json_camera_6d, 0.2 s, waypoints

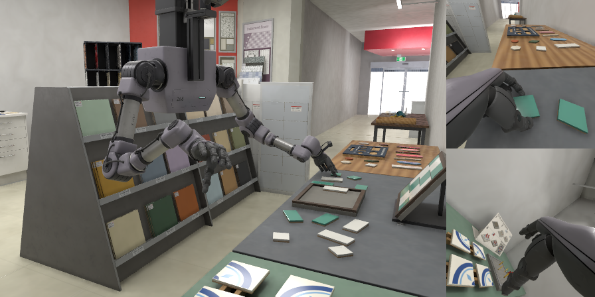R -22 74 945, 4 74 -67, 46 -61 -65, 96, tips 15 -12 123, 26 105 124, 5 106 125, -16 106 122, -40 102 103. L 572 127 1856, 53 85 -7, -28 10 -95, 30, tips 16 -13 125, 23 -74 126, 5 -43 74, -11 -40 66, -27 -38 60. Base. Camera 467, 1 -98 -18
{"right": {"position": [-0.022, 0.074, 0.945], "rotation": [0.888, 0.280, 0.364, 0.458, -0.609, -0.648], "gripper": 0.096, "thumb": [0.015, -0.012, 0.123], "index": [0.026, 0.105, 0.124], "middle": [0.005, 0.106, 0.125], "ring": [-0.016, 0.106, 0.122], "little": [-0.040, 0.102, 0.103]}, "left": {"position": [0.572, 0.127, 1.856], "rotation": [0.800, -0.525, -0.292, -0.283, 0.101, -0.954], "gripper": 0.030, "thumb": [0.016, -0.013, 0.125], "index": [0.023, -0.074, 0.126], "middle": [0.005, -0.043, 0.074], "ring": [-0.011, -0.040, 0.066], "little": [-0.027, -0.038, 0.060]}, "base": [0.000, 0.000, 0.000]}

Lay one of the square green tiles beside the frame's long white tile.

{"right": {"position": [-0.022, 0.074, 0.945], "rotation": [0.888, 0.281, 0.364, 0.458, -0.609, -0.648], "gripper": 0.096, "thumb": [0.015, -0.012, 0.123], "index": [0.026, 0.105, 0.124], "middle": [0.005, 0.106, 0.125], "ring": [-0.016, 0.106, 0.122], "little": [-0.040, 0.102, 0.103]}, "left": {"position": [0.571, 0.129, 1.856], "rotation": [0.801, -0.523, -0.291, -0.282, 0.100, -0.954], "gripper": 0.014, "thumb": [0.016, -0.024, 0.123], "index": [0.022, -0.065, 0.124], "middle": [0.005, -0.043, 0.072], "ring": [-0.011, -0.040, 0.064], "little": [-0.027, -0.038, 0.058]}, "base": [0.000, 0.000, 0.000]}
